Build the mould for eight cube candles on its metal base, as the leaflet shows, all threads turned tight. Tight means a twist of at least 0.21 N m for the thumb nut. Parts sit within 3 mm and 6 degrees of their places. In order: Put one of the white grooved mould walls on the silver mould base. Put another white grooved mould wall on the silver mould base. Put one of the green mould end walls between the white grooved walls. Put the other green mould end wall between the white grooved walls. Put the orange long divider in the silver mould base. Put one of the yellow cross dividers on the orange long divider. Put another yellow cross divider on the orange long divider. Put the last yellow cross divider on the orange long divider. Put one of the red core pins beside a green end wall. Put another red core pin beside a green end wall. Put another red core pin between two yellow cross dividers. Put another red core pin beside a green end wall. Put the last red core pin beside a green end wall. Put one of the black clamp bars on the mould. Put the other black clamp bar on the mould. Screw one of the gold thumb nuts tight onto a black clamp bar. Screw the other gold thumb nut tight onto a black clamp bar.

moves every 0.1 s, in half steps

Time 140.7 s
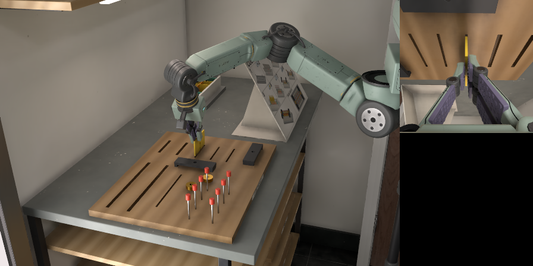C524 R488647580514591540406500534003e554584607

R498458512489466496500
R497466517485448496500
R496476523481434497500
R494480527482426499500
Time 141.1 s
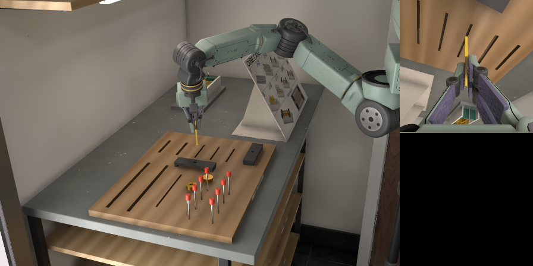C524 R487639584503594533400504498003e561582614

R494482525486426500500
R494482523490426502500e539536551
R494482525493424505500e537550553
R494482527495424507500
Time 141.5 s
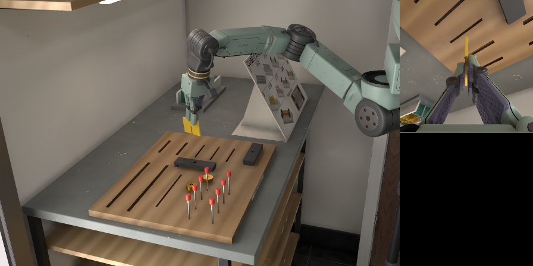C524 R486635590484597520421499438003e570589625

R494482527499424508500
R494482523504426512500
R494482525506426513500
R494482525508430515500
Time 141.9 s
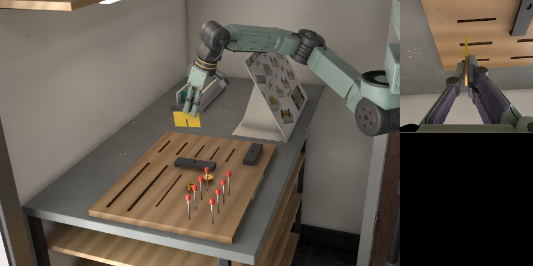C524 R484631596467594509466497406003e579595633

R496482523508436515500
R497488517508450513500
R498492511508468509500
R499496504505484505500
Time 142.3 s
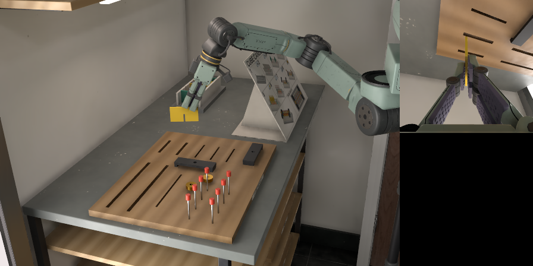C524 R484628599458591502497500400003e586601637

hold
hold
hold
B503497496
B511491484
